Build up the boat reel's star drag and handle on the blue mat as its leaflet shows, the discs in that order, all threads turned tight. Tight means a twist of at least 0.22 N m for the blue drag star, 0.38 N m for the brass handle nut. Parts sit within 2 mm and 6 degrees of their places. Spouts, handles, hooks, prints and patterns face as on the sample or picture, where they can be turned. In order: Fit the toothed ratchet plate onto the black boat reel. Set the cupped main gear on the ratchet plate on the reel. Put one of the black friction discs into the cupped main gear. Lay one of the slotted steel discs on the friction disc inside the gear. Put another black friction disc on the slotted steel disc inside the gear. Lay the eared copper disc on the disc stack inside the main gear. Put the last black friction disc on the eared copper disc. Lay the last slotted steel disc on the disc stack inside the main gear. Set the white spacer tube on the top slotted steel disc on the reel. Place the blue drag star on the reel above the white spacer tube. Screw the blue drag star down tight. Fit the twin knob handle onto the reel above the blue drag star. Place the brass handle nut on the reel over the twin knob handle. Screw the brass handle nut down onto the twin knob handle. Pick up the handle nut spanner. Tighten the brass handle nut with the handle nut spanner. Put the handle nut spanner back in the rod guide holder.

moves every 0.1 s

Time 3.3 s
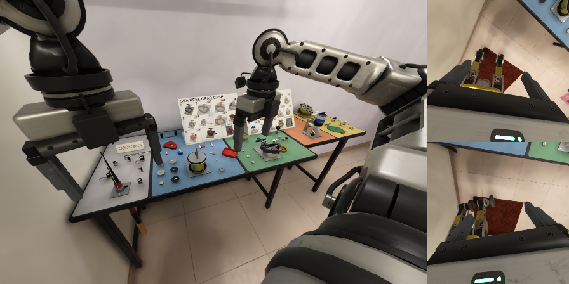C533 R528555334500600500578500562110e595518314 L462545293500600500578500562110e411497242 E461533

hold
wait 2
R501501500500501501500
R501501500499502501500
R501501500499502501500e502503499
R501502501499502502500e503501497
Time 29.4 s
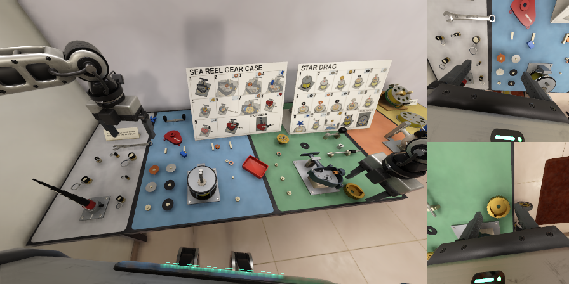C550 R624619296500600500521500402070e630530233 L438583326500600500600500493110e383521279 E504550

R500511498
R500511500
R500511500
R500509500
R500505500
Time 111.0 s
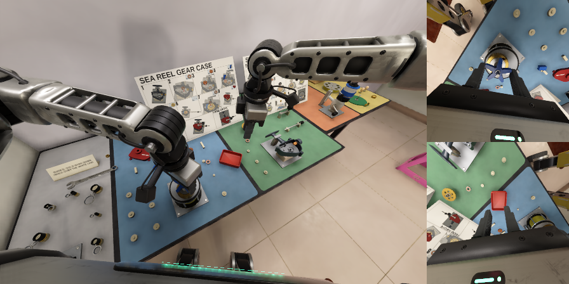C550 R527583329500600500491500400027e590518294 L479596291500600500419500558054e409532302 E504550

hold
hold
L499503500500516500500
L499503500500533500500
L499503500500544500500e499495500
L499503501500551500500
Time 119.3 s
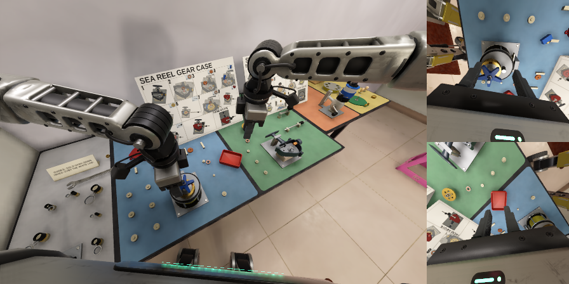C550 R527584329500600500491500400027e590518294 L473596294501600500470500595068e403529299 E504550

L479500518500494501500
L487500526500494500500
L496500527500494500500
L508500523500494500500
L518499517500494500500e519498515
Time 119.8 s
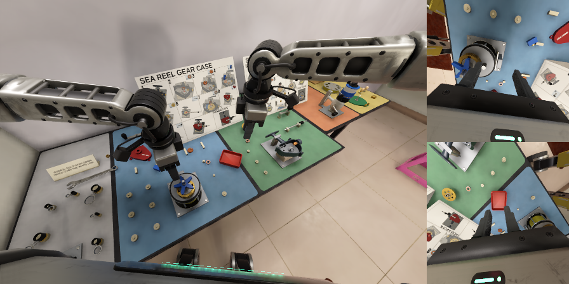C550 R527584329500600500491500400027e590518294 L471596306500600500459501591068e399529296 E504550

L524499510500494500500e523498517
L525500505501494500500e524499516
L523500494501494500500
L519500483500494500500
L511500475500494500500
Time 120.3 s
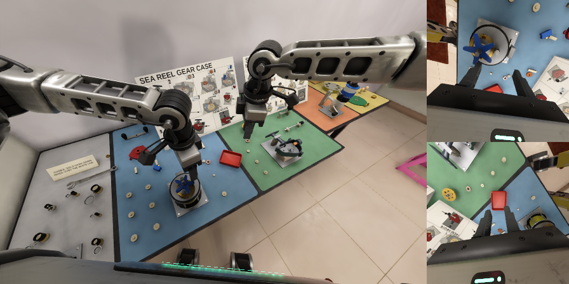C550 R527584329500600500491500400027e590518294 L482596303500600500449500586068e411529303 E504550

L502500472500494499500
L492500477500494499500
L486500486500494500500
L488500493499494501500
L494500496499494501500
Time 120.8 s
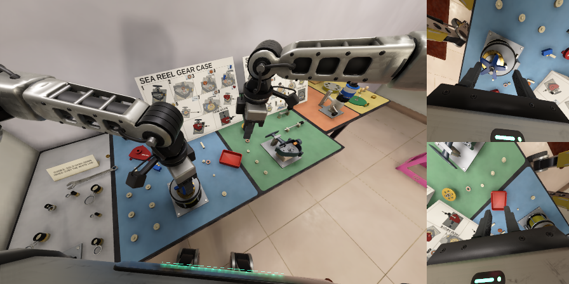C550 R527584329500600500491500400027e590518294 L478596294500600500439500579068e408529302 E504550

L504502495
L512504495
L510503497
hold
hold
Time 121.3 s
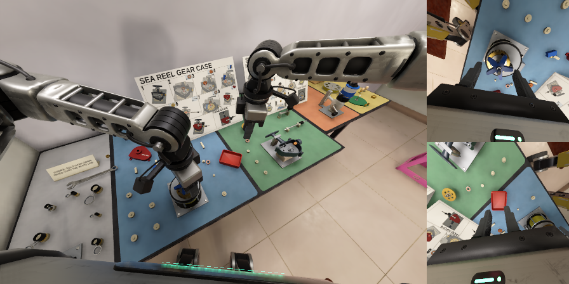C550 R527584329500600500491500400027e590518294 L481597293499600500438500578068e411531304 E504550

L500500500500506499500
L501500500500513499500
L501500499500516500500
L501499499500515500500e503494502
L500500499500509500500
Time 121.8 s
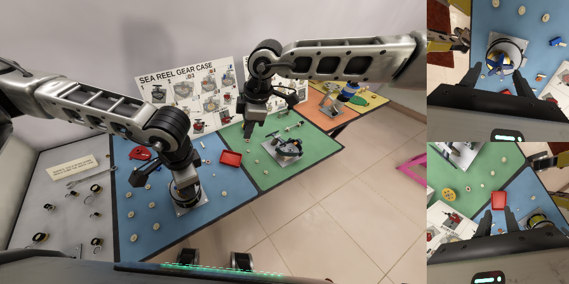C550 R527583329500600500491500400027e590518294 L482596292500600500457500590068e411529304 E504550

hold
hold
hold
L500500501500500500460
L500500501500500500460
L500499500500500500460
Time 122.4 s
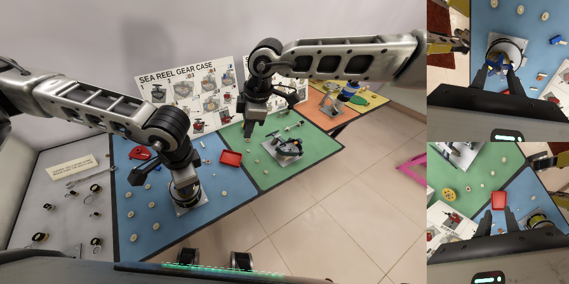C550 R527583329500600500491500400027e590518294 L482596292500600500458500591035e411528304 E504550

L500499500500500500465
L500499500500501500500
L500499500500506500500
L500499499500512500500
L500499499500519500500
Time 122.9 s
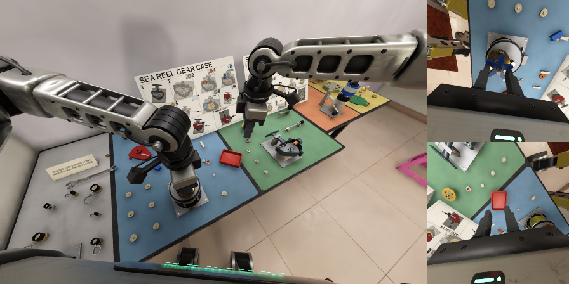C550 R527583329500600500491500400027e590518294 L482596292500600500464500593034e412528304 E504550

L500499498500524500500
L500500498500526500500
L500500498500527500500
L500500498500527500500
L499500498500527500500
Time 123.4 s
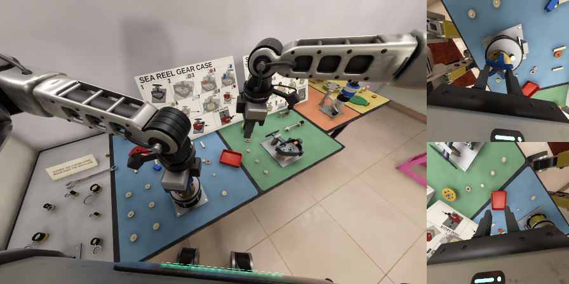C550 R527583329500600500491500400027e590518294 L482597291500600500515500599034e412528304 E504550

L499499498500527500500e502495500
L499499498500527500500
L499500499500527500500
L499500499500526500500
L498500499500522500500
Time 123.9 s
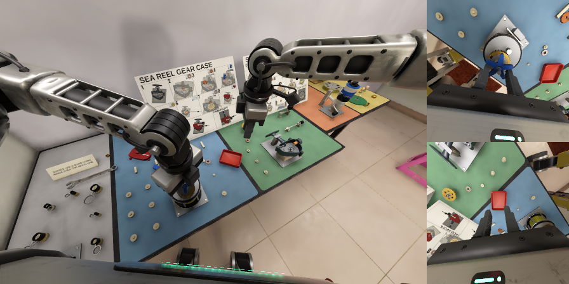C550 R527583329500600500491500400027e590518294 L481597290500600500557500582034e412526304 E504550

L498500499500519500500
L497500500500518500500e498495499
L496500500500520500500
L495500500500522500500
L495500501500522500500
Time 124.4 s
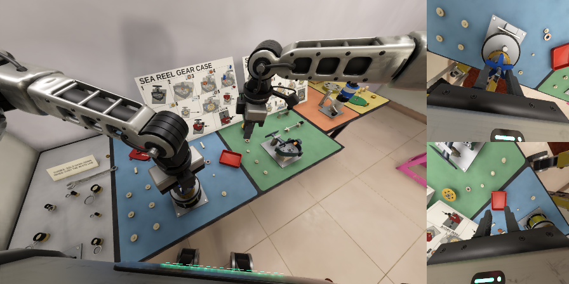C550 R527584329500600500491500400027e589518294 L481597290500600500582500558034e412526304 E504550

L495500501500518500500
L495500501500514500500
L495500501500513500500
L495500501500512500500
L495500502500512500500
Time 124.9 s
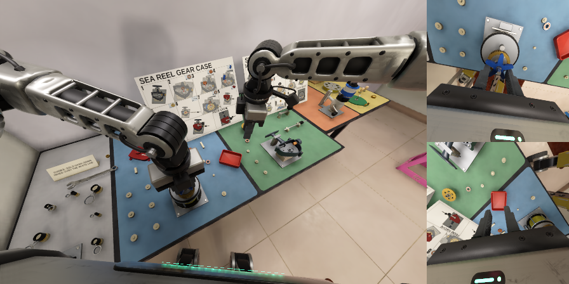C550 R527584329500600500491500400027e589518294 L480597290500600500590500543034e411525304 E504550

L495500502500512500500
L495500502500512500500
L495500502500512500500
L495500502500512500500
L495500502500512500500
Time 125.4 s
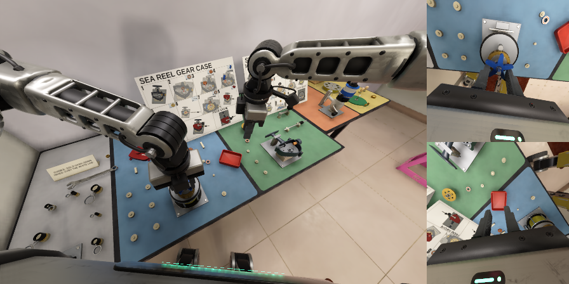C550 R527584329500600500491500400027e589518295 L480597290500600500594500533034e411525304 E504550

L495500502500512500500
L495500502500513500500
L495500502500513500500
L496500503500513500500
L496500503500513500500
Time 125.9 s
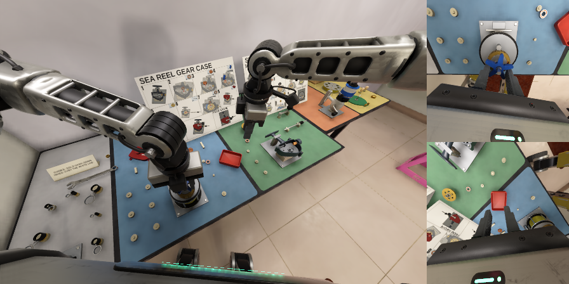C550 R527584329500600500491500400027e589518295 L480597289500600500597500523034e411525304 E504550

L496500503500513500500
L496500503500513500500
L496500503500512500500
L496500503500510500500
hold
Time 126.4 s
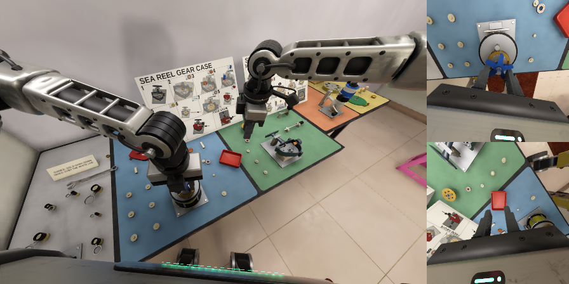C550 R527584329500600500491500400027e589518295 L480597289500600500599500514034e411525304 E504550

hold
L496500503500508500522
hold
hold
L500500499500503500500
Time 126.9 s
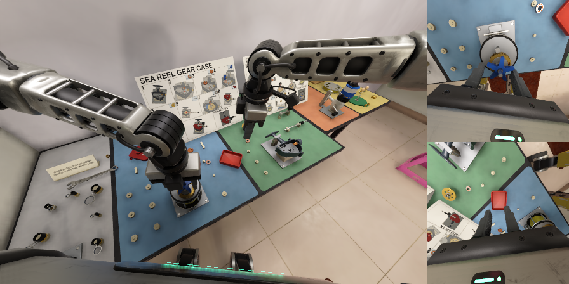C550 R527584329500600500491500400027e590518294 L479597290500600500600500508056e410525303 E504550

L500496499500501500500
L500489500500500500500
L498478503500494500500e495484496
L493467507500486500500e489477490
L489466512500478500500
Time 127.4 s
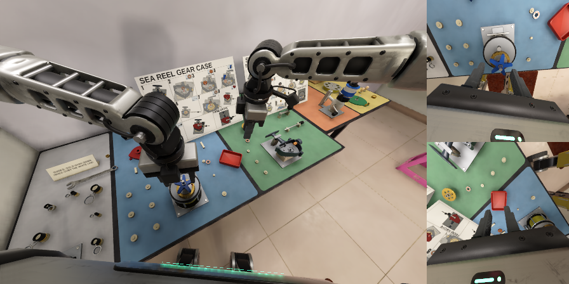C550 R527583329500600500491500400027e590518294 L477588291500600500598500518056e407518301 E504550

L486473515500471500500
L485482516500468500500
L485488516500468500500
L485492517500468500500
L485494517500468500500
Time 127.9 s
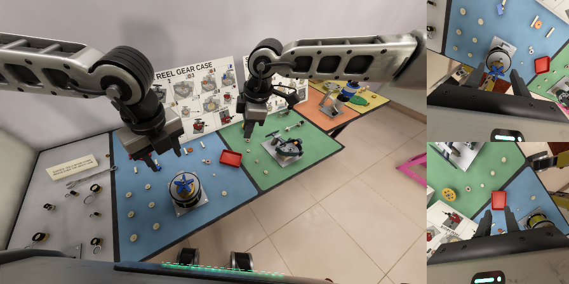C550 R527583329500600500491500400027e590518294 L470577300501600500572500569056e398514293 E504550

L484497516500468500500e490498490
L484499516500468500500e490497490
L485499517500468500500
L485500517500468500500
L484500517500467501500
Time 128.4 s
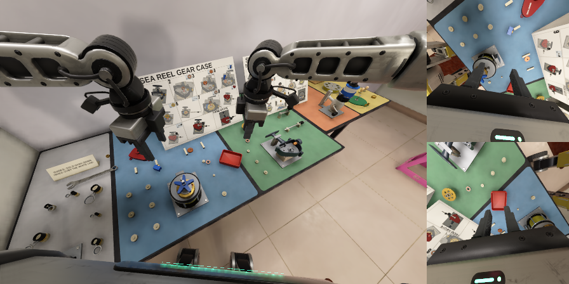C550 R527584329500600500491500400027e590518294 L462577308501600500524500597056e392515288 E504550

L485500516500468501500
L485500516500468500500
L485500516500468500500
L484500516500468500500e495499494
L485500516501468500500e497497495
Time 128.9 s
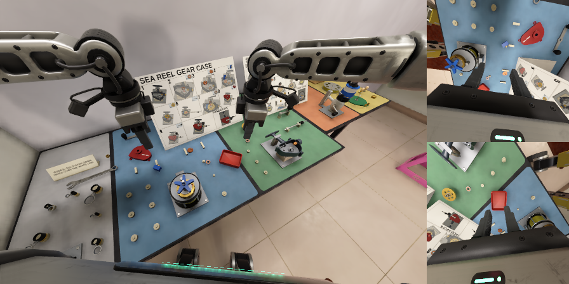C550 R527584329500600500491500400027e590518294 L452577318500600499458501591056e389516285 E504550

L485500517501468500500
L485500517500468500500
L484500516500467500500
L485500516500468500500
L488500512500476500500
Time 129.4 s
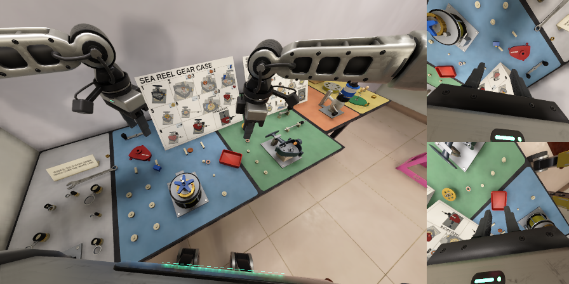C550 R527583329500600500491500400027e590518294 L444577327501600500413500549056e387516283 E504550

L494500506500488501500
hold
hold
hold
L494500507500487500500
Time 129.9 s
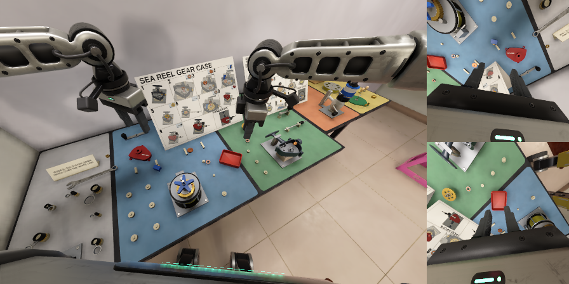C550 R527583329500600500491500400027e590518294 L442577329500600500408500539056e387516283 E504550

L488500514500473499500
L485500517500468499500e500497499
L484500517500468500500
L485499516500467501500
L485500516500467500500
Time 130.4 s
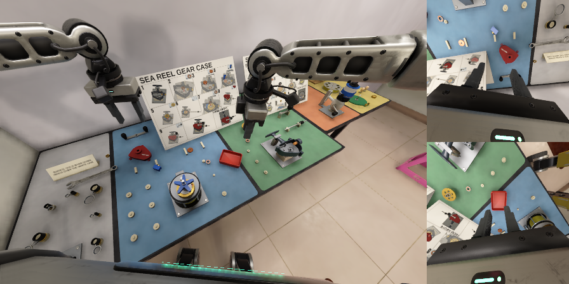C550 R527583329500600500491500400027e590518294 L436577337500600500401500490056e388515283 E504550

L484500516500468500500
L484500516500468500500
L485500516500468501500
L485500517500468501500
L485501517501468500500
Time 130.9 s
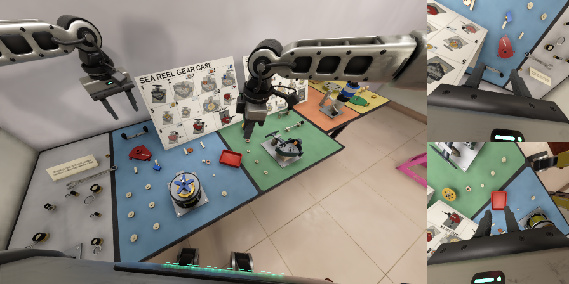C550 R527583329500600500491500400027e590518294 L426577346500600499430500429056e389516285 E504550

L485501516501468500500e504497504
L485501516500468500500
L485502517500468500500
L484506517500468500500
L484508517500468500500
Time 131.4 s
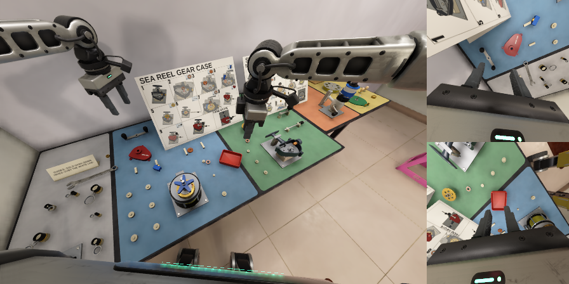C550 R527584329500600500491500400027e590518294 L418578356500600500484500401056e392516289 E504550

L485512516500467500500
L486517516500468500500
L486529515500470501500
L487539514501473501500
L491547509501483500500
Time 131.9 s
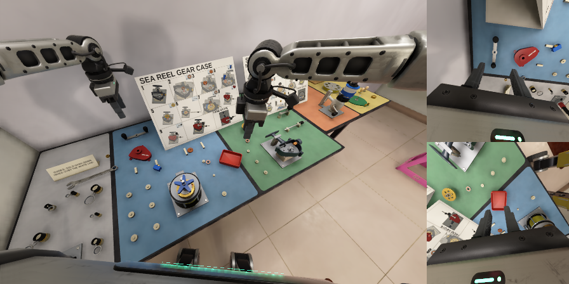C550 R527584329500600500491500400027e590518294 L410591364500600500541500409056e398523294 E504550

L496551504500492500500
L499550501
L500546501
L500534500
L501521500
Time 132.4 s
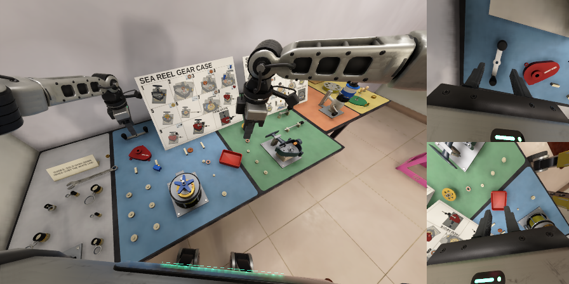C550 R527584329500600500491500400027e590518294 L409616365500600500547500412056e403535298 E504550

L500510500
hold
hold
hold
L499504500500500500480
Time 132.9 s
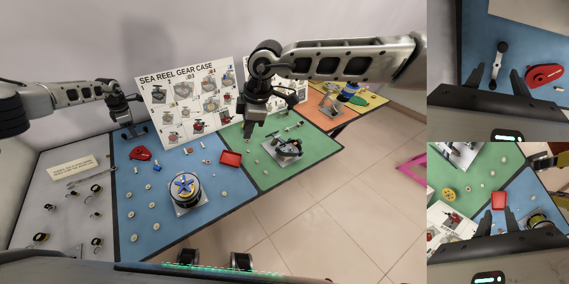C550 R527584329500600500491500400027e590518294 L409619365500600500547500412056e404537299 E504550

L498509501
L499511501
L499511500
L499510500
L500508501
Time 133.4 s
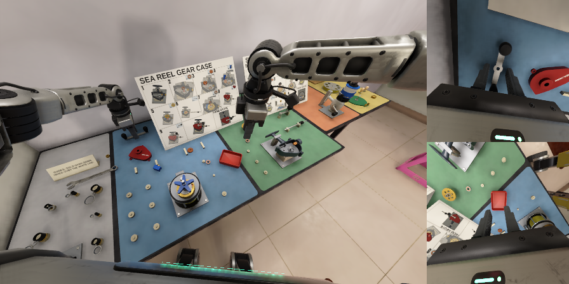C550 R527584329500600500491500400027e590518294 L408624365500600500547500412036e406541299 E504550

L501505500
hold
L499500500
hold
hold
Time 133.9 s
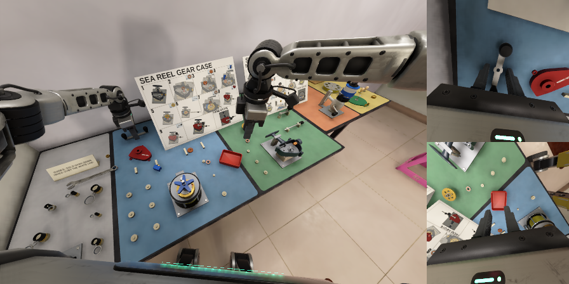C550 R527584329500600500491500400027e590518294 L408626366500600500547500412036e406541300 E504550

L500500500500500500464
hold
hold
hold
L500499500
L500492500
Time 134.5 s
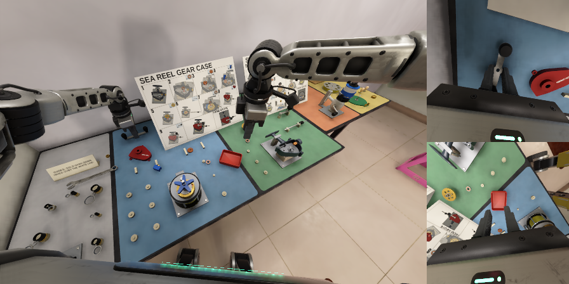C550 R527584329500600500491500400027e590518294 L408625365500600500547500412018e406541300 E504550

L500483500
L500469500e490479497
L500457500e488472495
L500450499e487470492
L502448497500503500500
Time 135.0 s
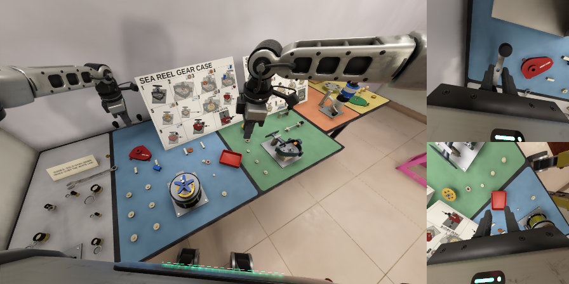C550 R527583329500600500491500400027e590518294 L408607365500600500547500412018e401530297 E504550

L508448492500510500500
L514452486499517500500
L520463479499525500500
L524474475500530500500
L525484474500532500500
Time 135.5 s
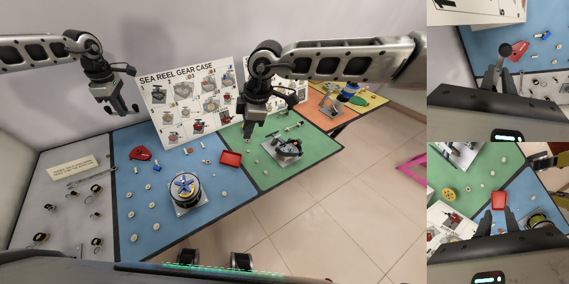C550 R527584329500600500491500400027e590518294 L418584355499600501506501400018e393518289 E504550

L525491474499533499500
L526497474499533499500
L526498474500532500500
L526499473500532500500
L525499473500532500500e497495495
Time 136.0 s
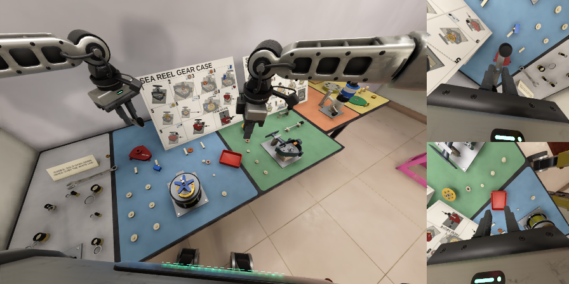C550 R527584329500600500491500400027e590518294 L432582340500600501446500416018e388517284 E504550

L525499474499532500500
L526499474499532500500
L526499474500533500500
L525499474500533500500
L525499473499532500500
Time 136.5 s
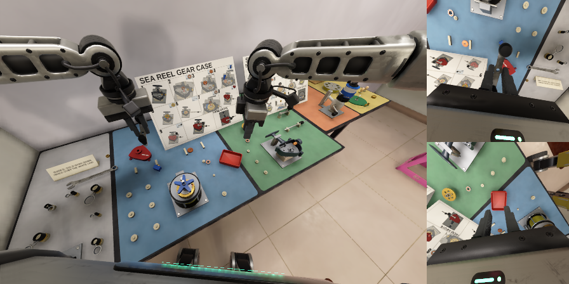C550 R527583329500600500491500400027e590518294 L446581326500600501407500464018e388516284 E504550

L526499473499532500500
L526499474500532499500
L525499474500532499500e508494507
L525498474500532500500
L526498474500532500500
